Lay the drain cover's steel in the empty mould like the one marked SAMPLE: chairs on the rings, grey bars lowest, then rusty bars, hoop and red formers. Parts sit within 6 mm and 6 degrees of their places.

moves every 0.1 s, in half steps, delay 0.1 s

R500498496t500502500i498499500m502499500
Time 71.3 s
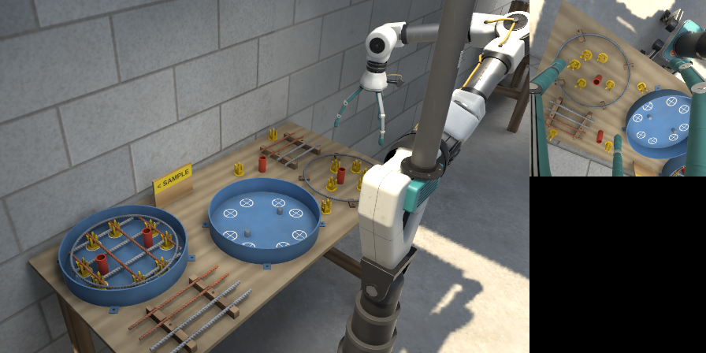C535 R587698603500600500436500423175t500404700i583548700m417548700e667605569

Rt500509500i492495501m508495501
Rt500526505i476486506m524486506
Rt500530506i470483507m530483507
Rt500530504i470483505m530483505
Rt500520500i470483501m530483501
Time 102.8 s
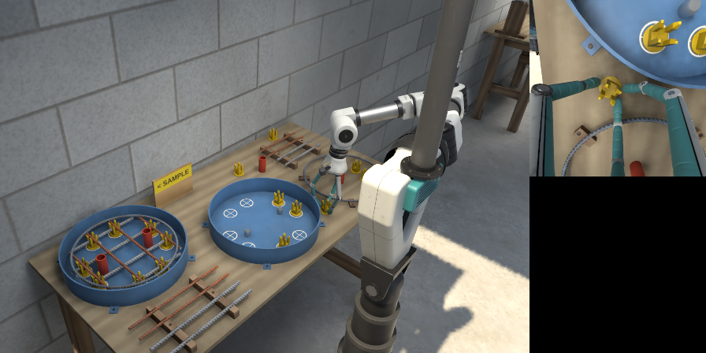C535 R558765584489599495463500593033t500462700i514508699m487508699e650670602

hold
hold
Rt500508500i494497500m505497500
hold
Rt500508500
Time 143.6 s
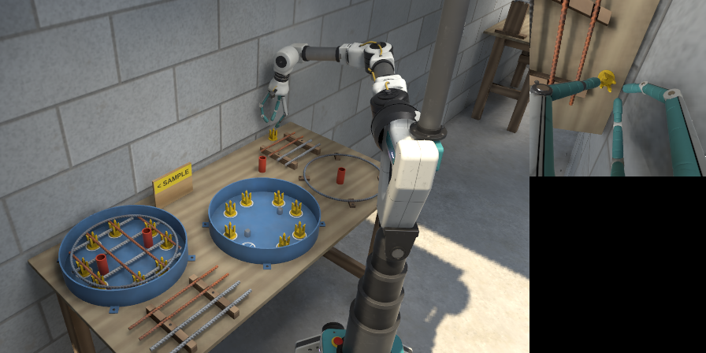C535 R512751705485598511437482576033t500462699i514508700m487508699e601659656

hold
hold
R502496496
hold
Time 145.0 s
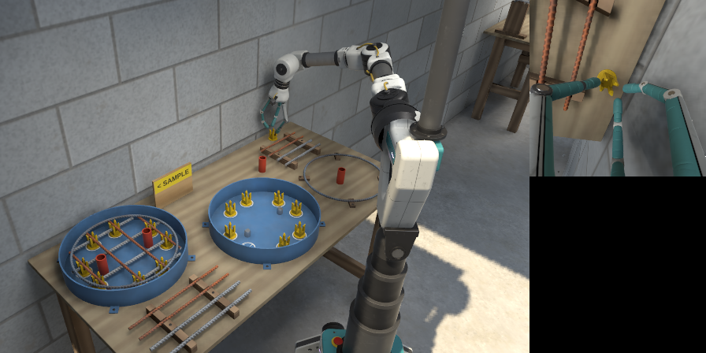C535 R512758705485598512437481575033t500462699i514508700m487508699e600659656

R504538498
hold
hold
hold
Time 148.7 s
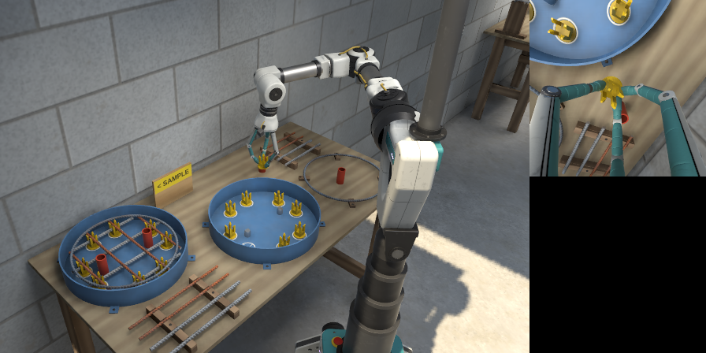C535 R501745617491600504430491571017t500472700i507505699m492504699e586663656

R483496368496496498500
R485498366496496496500
R483496366494494495500
R483498366e395520463
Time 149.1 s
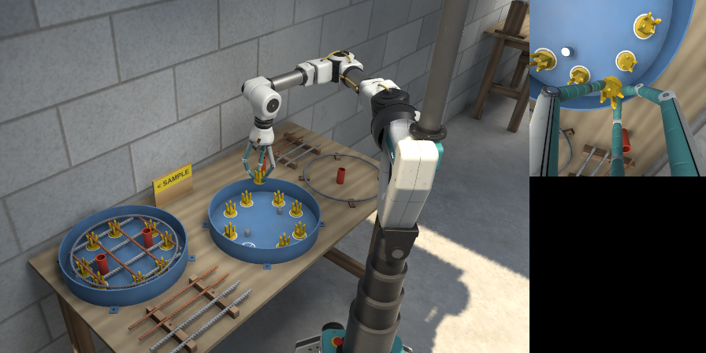C535 R497745590494600501427495568017t500472700i507505699m492504699e564668652

R485498366496496498500e395520457
R485498366496496498500e394520449
R483500366496494496500e393520441
R483506368
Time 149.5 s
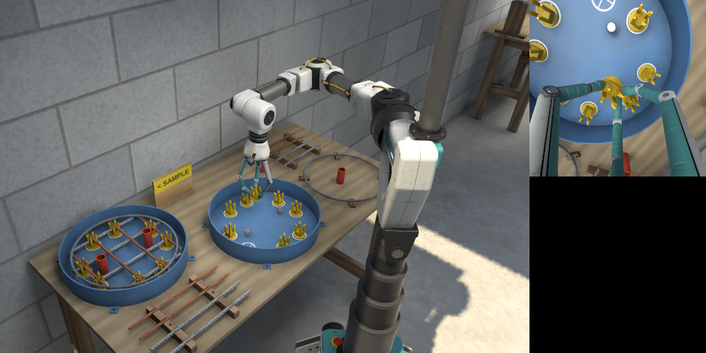C535 R495745570496600499426497567017t500472700i507505699m492504699e548670645

R483514368496496498500
R485522370
R486540378496498498500
R489556391
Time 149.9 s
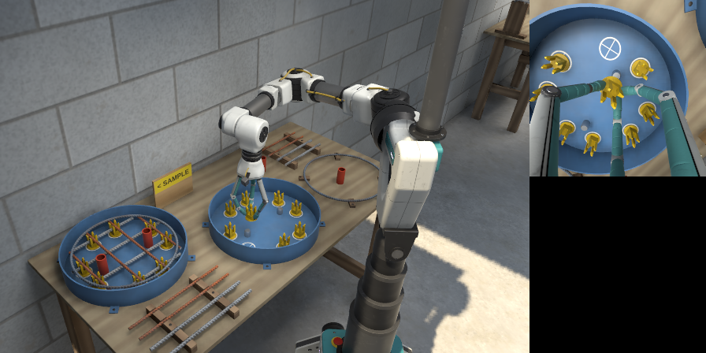C535 R491749544498600498424500565017t500472700i507505699m492504699e525676628

R493566423498498500500
R498562456
R500542482
hold
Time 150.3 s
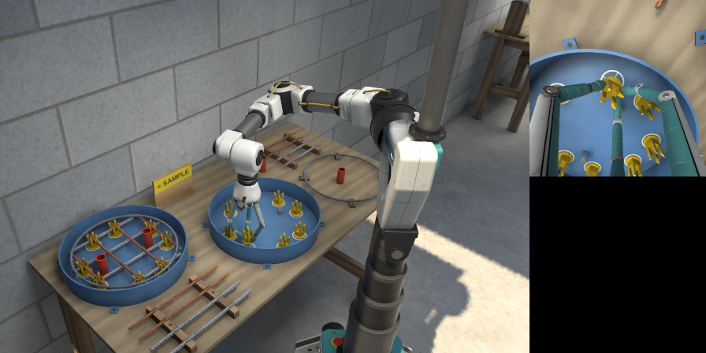C535 R490760533498600497423501564017t500472700i507505699m492504699e520683619

hold
hold
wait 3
R502498500
hold
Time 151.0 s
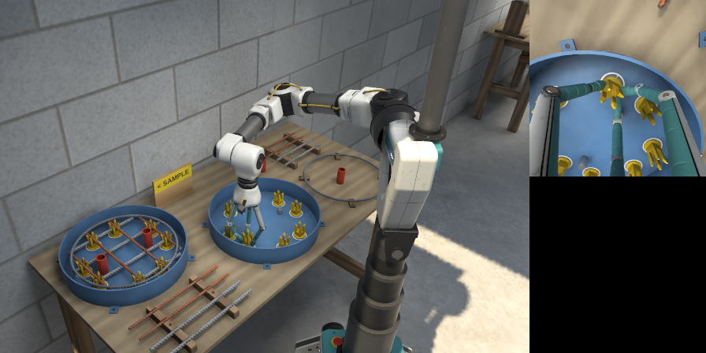C535 R490761533498600497423501564017t500472700i507505699m492504699e520683620

hold
hold
R502500498504500502500
R502500498506500505500
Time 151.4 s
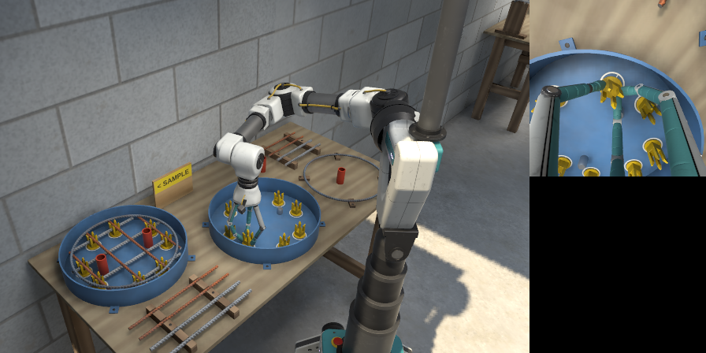C535 R490761534498600497423500564017t500472700i507505699m492504699e520683620

R502502496507500507500
R502502496507500507500
R502506496507500507500
R502508496507498507500
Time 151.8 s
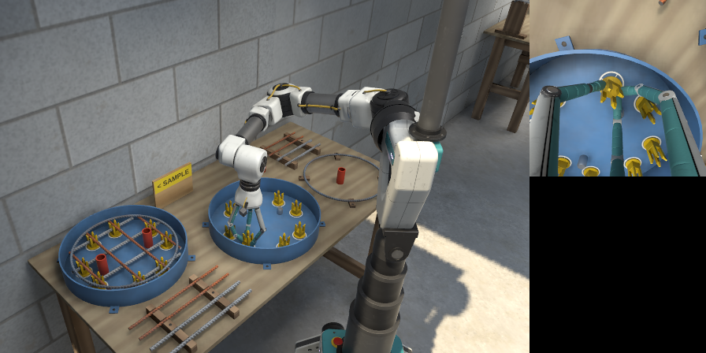C535 R490761534494600501424495564017t500472700i507505699m492504699e519683618

R502512496
R502512498
hold
R502504498
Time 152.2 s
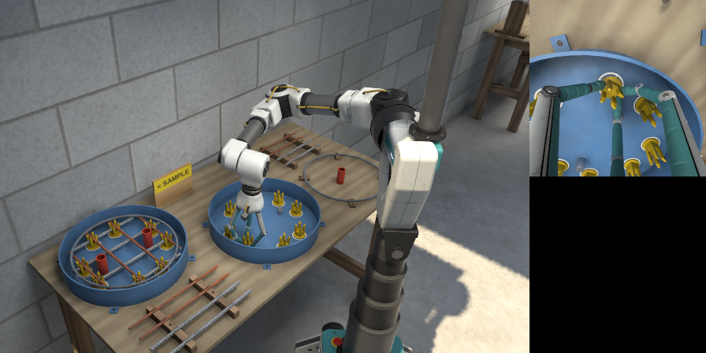C535 R490764534492600503423492563017t500472700i507505699m492504699e518683617

R502500498
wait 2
Rt500491500i506503500m495503500
Ri505503499m494503500
Rt500491500m495503500
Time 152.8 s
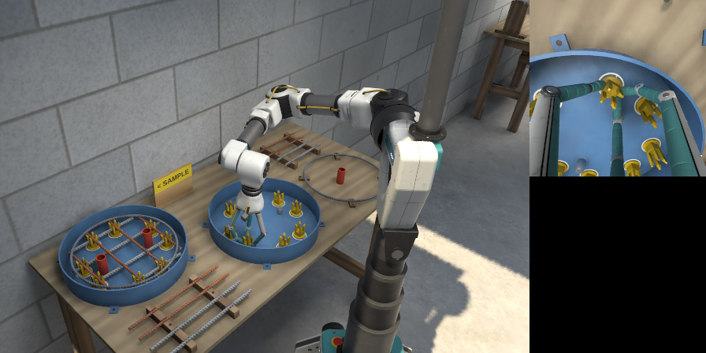C535 R490764534492600503423492563022t500468700i509505699m490504699e518684617

Rt500492500i504503500m496503500
Rt500497499i502501501m500501500
Rt500500499
hold
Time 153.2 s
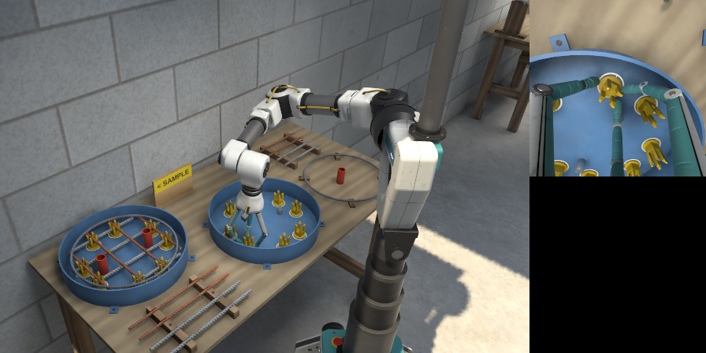C535 R490764534492600503423492563033t500461699i513508699m486507699e518684617

hold
Rt500501500
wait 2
R502472498t500505500i504502500m496503500
R500444498t500511500
R499408492t500512500
R498390480t500512500
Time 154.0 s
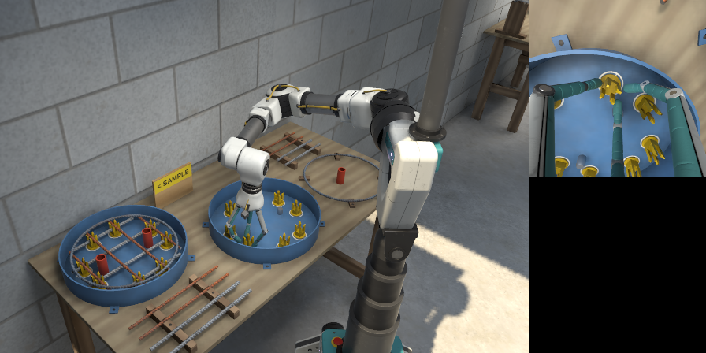C535 R490760534492600503423492564034t500467700i516510699m484509699e518682617

R490388455500502498500t500501499i496498499m504498499e465448467
R482406426t500504498i491494497m510494497e451456442
R475440399498502496500t500501500i501500500m499500500e443476413
R470472381498502496500t500507499i497498499m503498499e443490397
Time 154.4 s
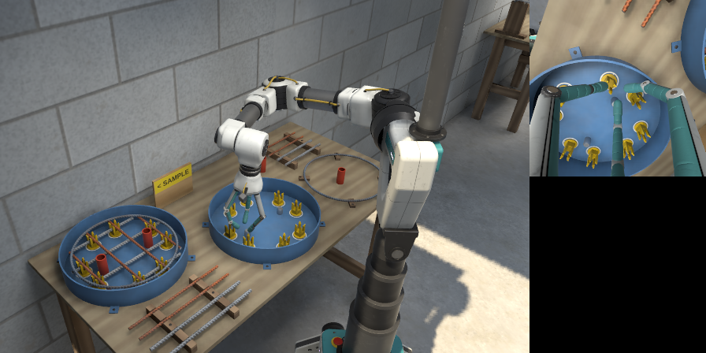C535 R488742528493600503424492564024t500475698i513508698m487508698e512674612

R467490373498502496500t500510498i493496497m507496497e447500389
R465496371498502496500t500501501i504502501m496502501
R465498371
R467498371498502498500
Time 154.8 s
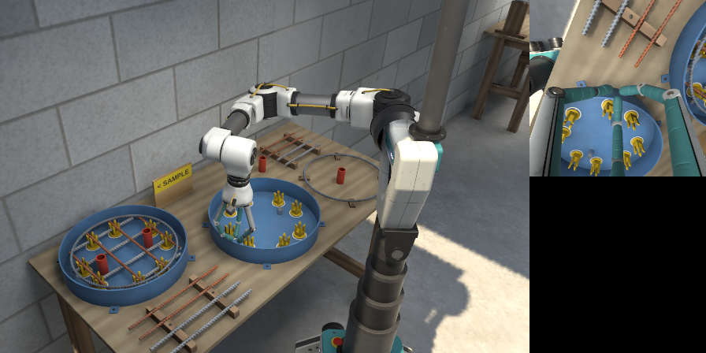C535 R482739506496600502424495565010t500485697i509505696m491505696e502672591

R467500371498502498500i503502501m497502501
R467500373496502498500
R467506373496502498500
R467512375
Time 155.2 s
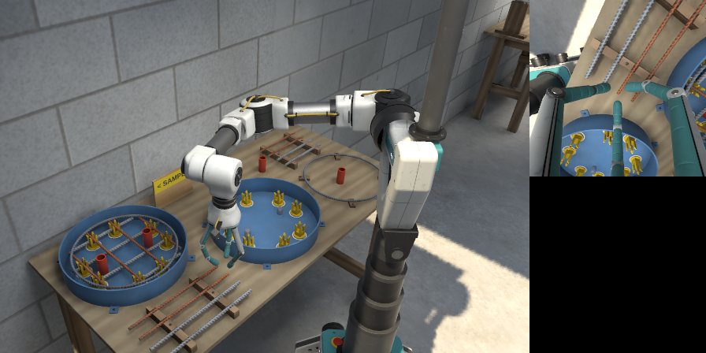C535 R476739483499600502425498566027t500480700i518510699m482510699e497672569

R468528377498502500500
R470544387498502500500
R479560416
R486564449
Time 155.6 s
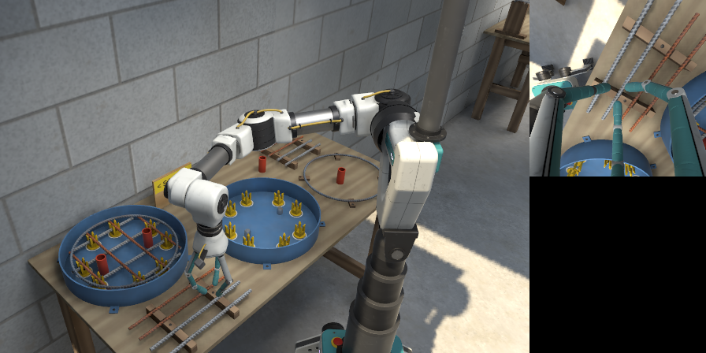C535 R471743462501600501426500567027t500480700i518510699m482510699e498673546

R496548478
R499524492
hold
hold
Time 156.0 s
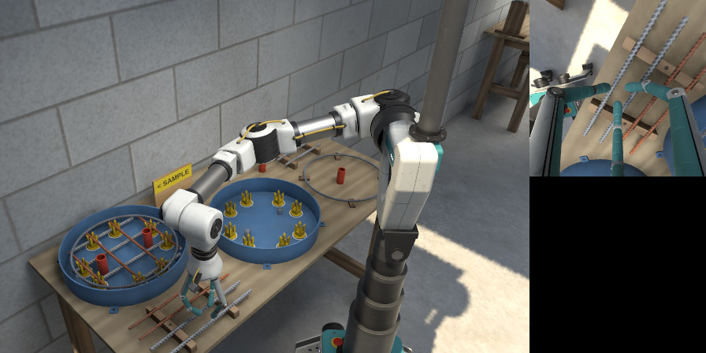C535 R469752455500600500426500567027t500480700i518510699m482510699e500677539

hold
R504516500
R504534500
R504554500
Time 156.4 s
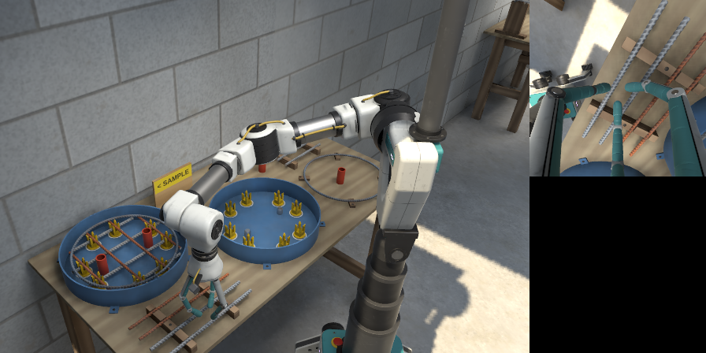C535 R469754455500600500426500567027t500480700i518510699m482510699e500677539

R504560498
R506556497
R508542495
R506522495
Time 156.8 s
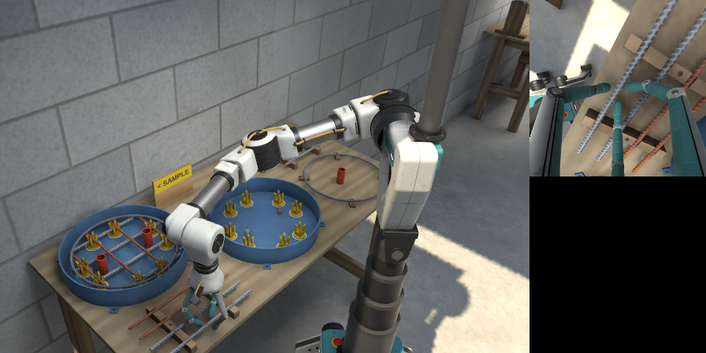C535 R469764455500600500426500567027t500480700i518510699m482510699e501682538

hold
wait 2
Rt500503500i498499500m502499500
Rt500505500i496498500m504498500
Rt500505500
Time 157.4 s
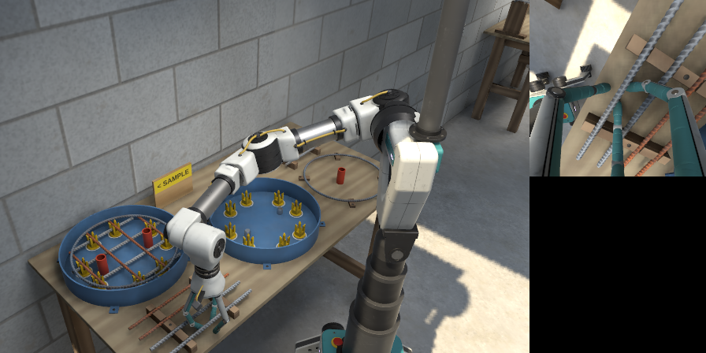C535 R470766454500600500426500567027t500480700i517510699m483510699e502684537

Rt500505500i496498500m504498500
Rt500505500i496498500m504498500
Rt500505500i496498500m504498500
Rt500505500i496498500m504498500
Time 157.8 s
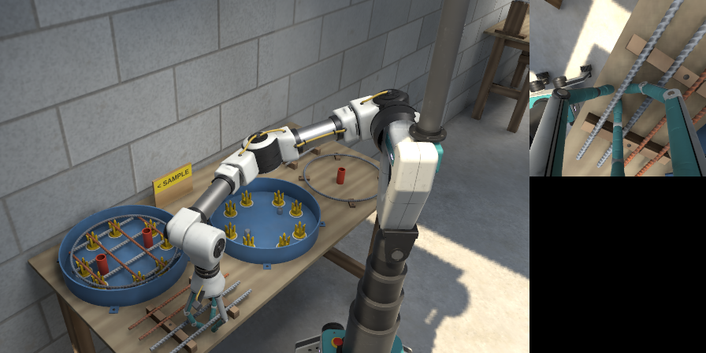C535 R470766454500600500426500567014t500487700i512507699m488507699e502684537

Rt500505500i496498500m504498500
Rt500505500i496498500m504498500
Rt500505500i496498500m504498500
R502496500i496498500m504498500
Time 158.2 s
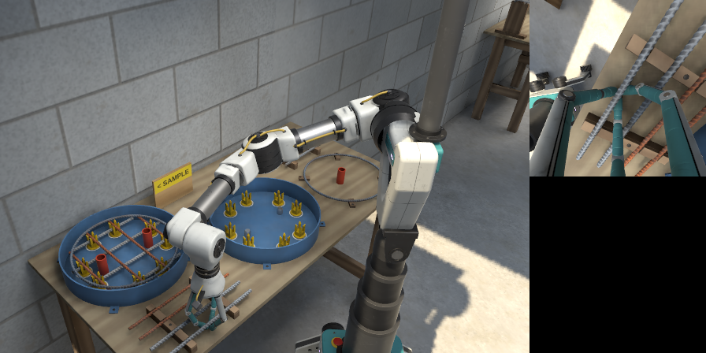C535 R470766454500600500426500567003t500494700i507505699m493505699e502684537

R502482500i496497500m504497500
R502464502t500503499i498498499m501498499
R507436513t500508497i492495496m508495496
R516418529t500513494i486491493m514491493
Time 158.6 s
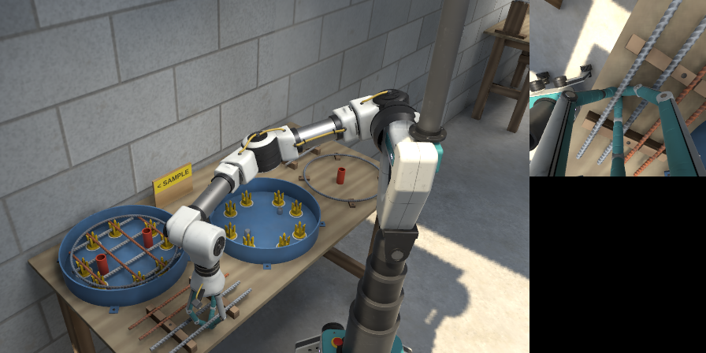C535 R470763455500600500426500567000t500495700i506504700m494504700e501681539

R529416561t500516493i483489491m517489491e481474577
R541428588
R549448609m516489492
R552464617
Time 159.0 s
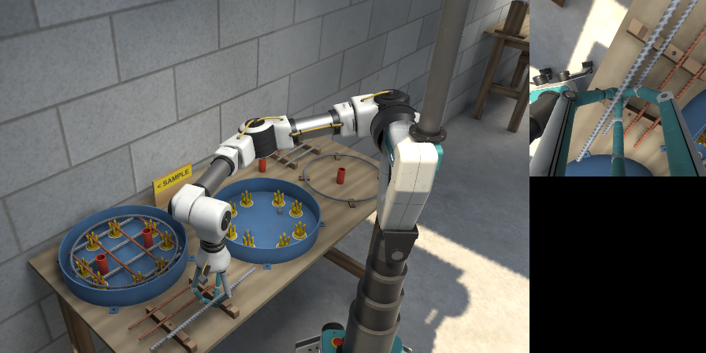C535 R474751463499600500426500567000t500497699i504504699m496504699e498678550

R556480621
R556488621
R556492619
R556496619
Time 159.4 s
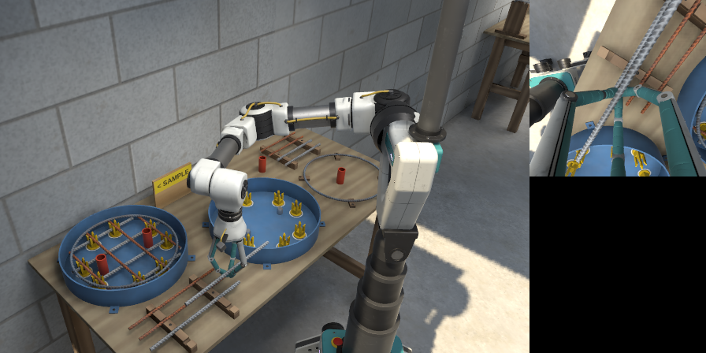C535 R482746485499600499426500567000t500497699i504504699m496504699e498677573

R556496619
R556498619
R554498619
R554498619
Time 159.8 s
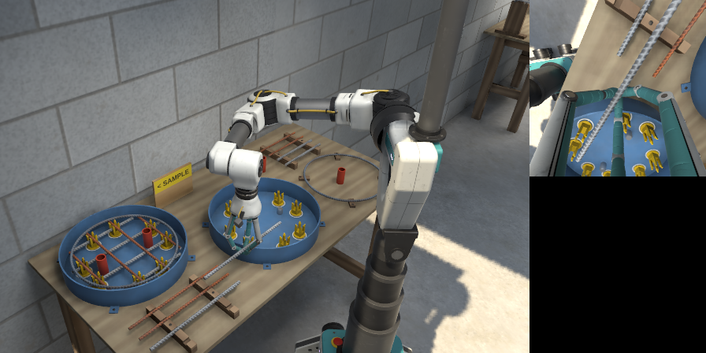C535 R492746506499600499426500567000t500497699i504504699m496504699e504677595

R554498619
R556500619502498498500
R556504617
R554508617
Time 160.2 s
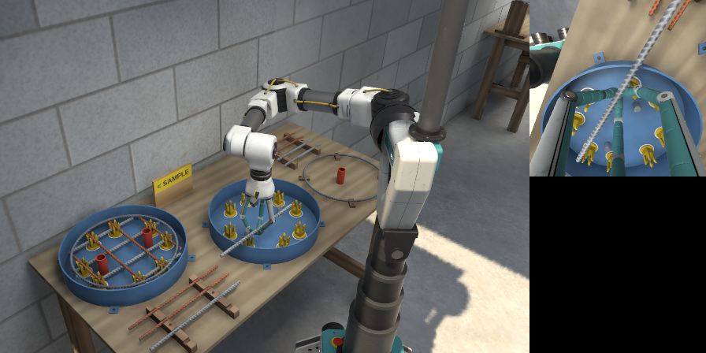C535 R502746531499600500426500567000t500497699i504504699m496504699e519676621

R551516611
R546526600
R534538571
R521542540
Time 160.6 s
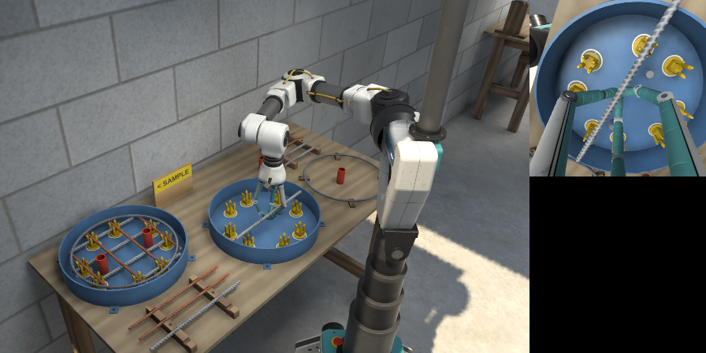C535 R510749549500600500425500566000t500497699i504504699m496504699e533676634

R511530515
R504514502
hold
hold
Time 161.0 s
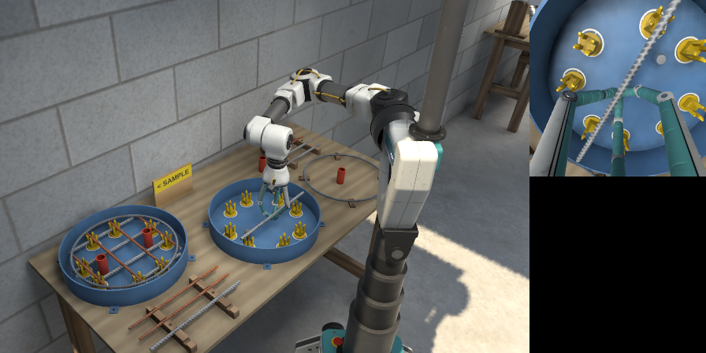C535 R512756554500600500425500566000t500497699i504504699m496504699e539677638

hold
R500508496500502500500
R500520496
R502536496500502500500
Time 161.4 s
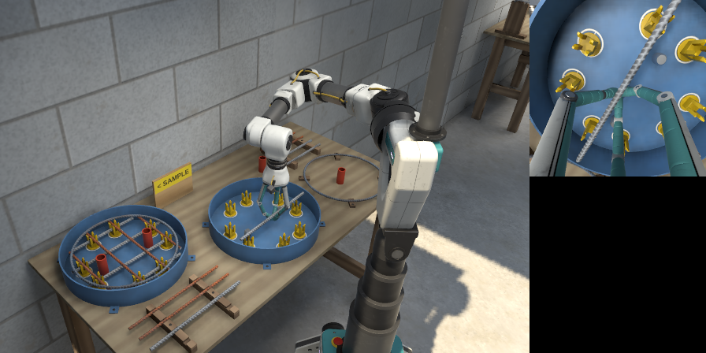C535 R512757554500600500426500567000t500497699i504504699m496504699e539678638

R502542498
R502540498
R502530498
R502518498
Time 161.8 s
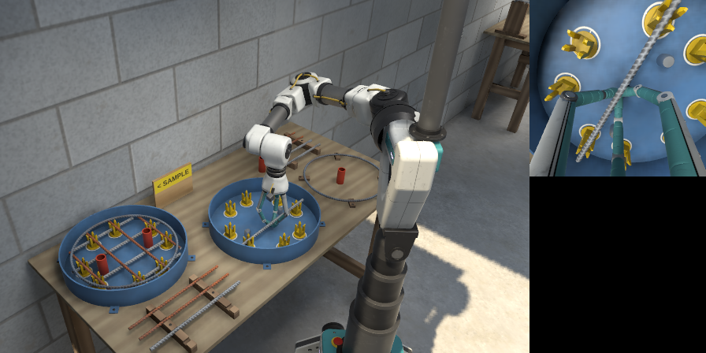C535 R512764554500600500426500567000t500497699i504504699m496504699e539681638

hold
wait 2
Rt500512495i487491494m513491494
Rt500500498i497497497m503497497
Rt500488500i509504500m491504500
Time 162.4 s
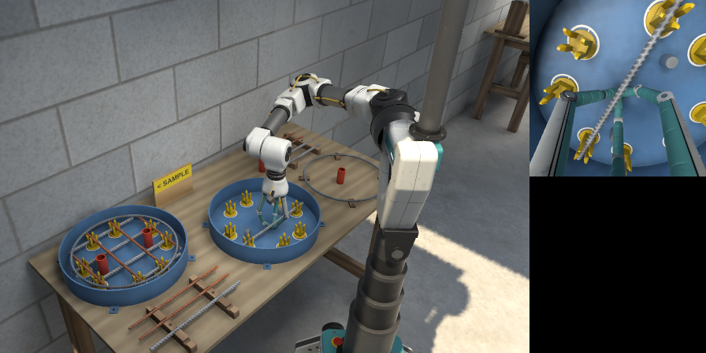C535 R512766554500600500426500567000t500496699i504504699m496504699e539682638

Rt500484501i513507501m487506501
Rm488507502
hold
Rt500498500i502501500
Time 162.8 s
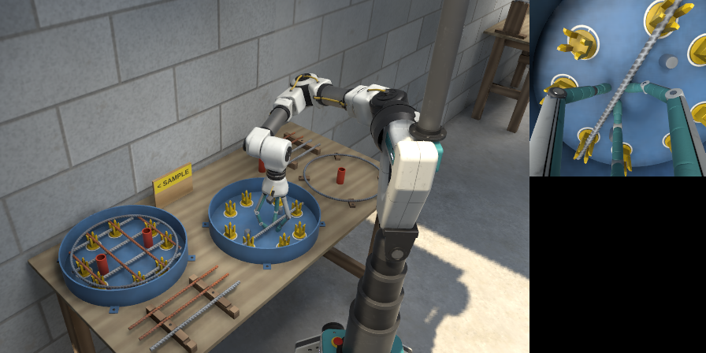C535 R512766554500600500426500567026t500481700i517510700m483510700e539682638

hold
R500496498
R498490500
R498472502
R500446504
R506426521500508500500
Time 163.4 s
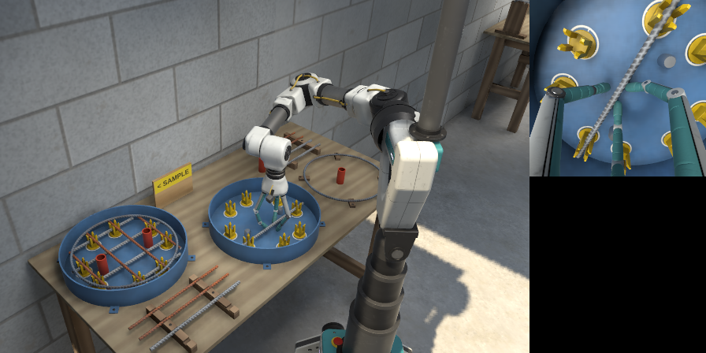C535 R512763555500600500426500567028t500479700i517510700m482510700e539680638

R514418551500522500500
R521426584500544500500
R527446605500564500500
R527464609500580500500
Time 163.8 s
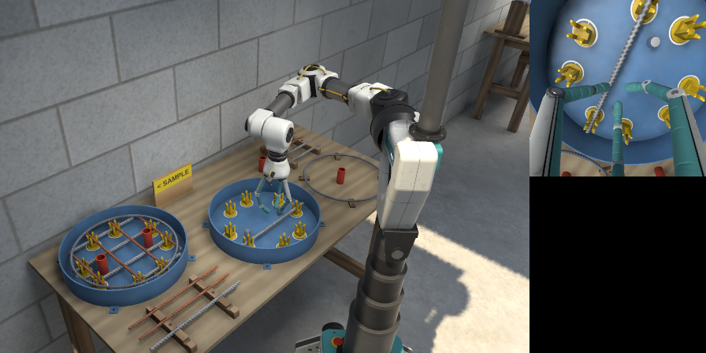C535 R513751562500600500434500576028t500479700i517510700m482510700e547674644

R525478605500588500500
R524486598502590498500
R524492594502590498500
R524496592502590498500
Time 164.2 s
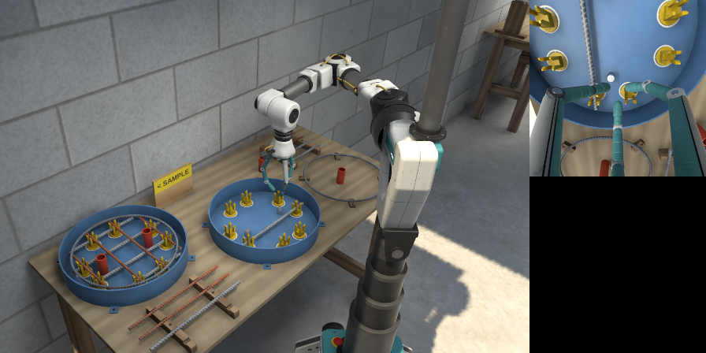C535 R518746584500600500487500599028t500479700i517510700m482510700e574667655

R524496594502590500500
R522496596502590500500
R522496594500590500500
R524498594500590500500
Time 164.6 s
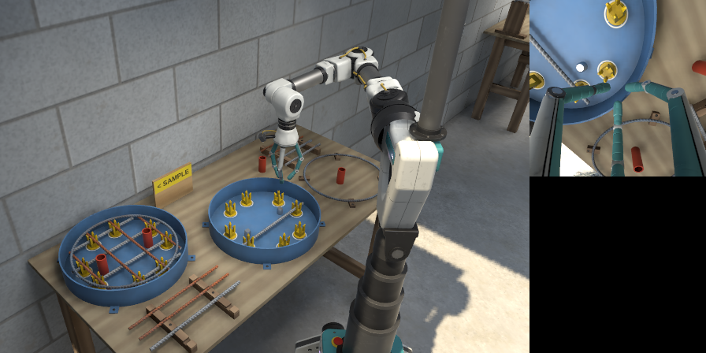C535 R521746599500600500535500594028t500479700i517510700m482510700e587662656

R524498596500590500500e589474496
R524498594502590500500
R522498594502590500500
R524498594502590500500
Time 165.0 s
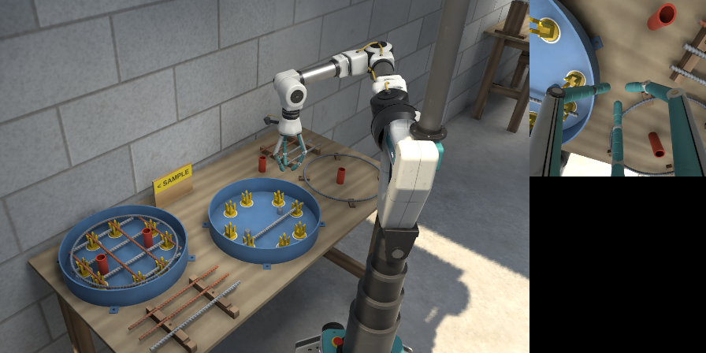C535 R525746618500600500583500556028t500479700i517510700m482510700e606657656

R524498596500590500500
R524498596500590500500
R524498596502590500500e547492488
R524498596502590500500
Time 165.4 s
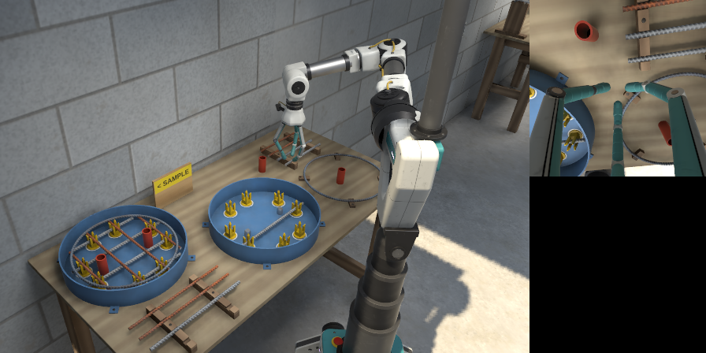C535 R529746634500600499599500510028t500479700i517510700m482510700e613654654

R524500598502590500500
R525502607500586500500
R528508617500576500500
R526516613502558500500e512502497
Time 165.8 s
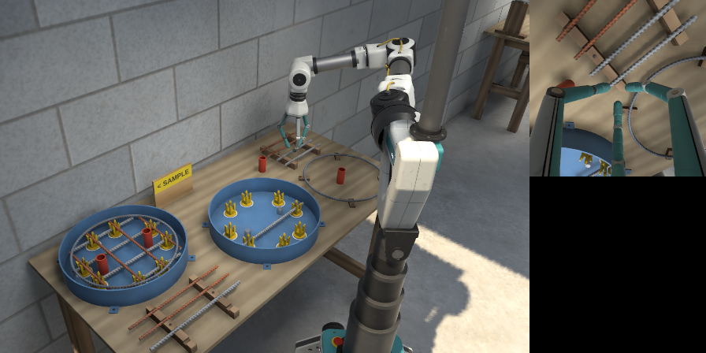C535 R533747652500600500590500456028t500479700i517510700m482510700e620652652

R524530592502536500500
R517530560502518500500
R510520529
R503506508
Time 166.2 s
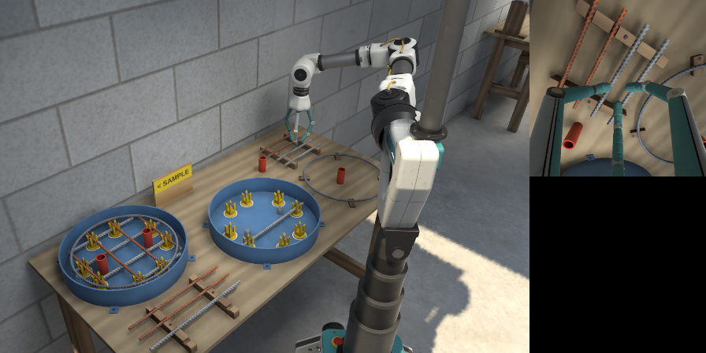C535 R537751669500600499575500433028t500479700i517510700m482510700e621653652

hold
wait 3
R500496496
R498496496
hold
